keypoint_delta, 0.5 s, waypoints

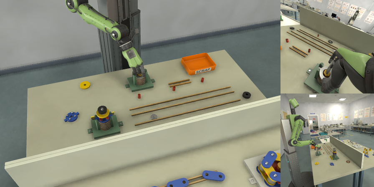R -7 865 985, 24 97 9, 38 -1 -93, 36, tips 15 12 113, 15 82 114, 6 44 64, -10 43 57. Base. Camera 1749, -1 72 69, 100 1 0

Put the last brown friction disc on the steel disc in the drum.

R503427467495502501488504489t500499500i500500500m500499508r500498507 B500500500
